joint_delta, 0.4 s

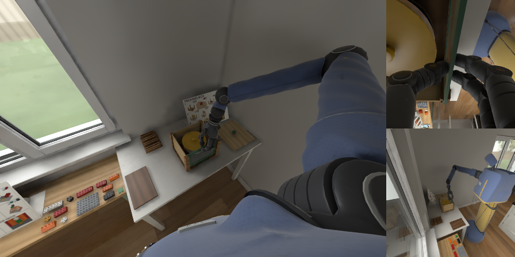R joints 97 62 -123 120 -54 7 -45, 558 -298 193, -13 33 -94, -98 -19 7, 1, tips 0 -13 176, 15 11 178, -15 10 178. Torso joints 917. Base. Head -23 47. Camera 130 -40 912, 62 -27 -74, -40 -92 0

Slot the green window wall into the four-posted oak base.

R487499501496510486494499t500513495i500491496m500489495 B500500500 E501500
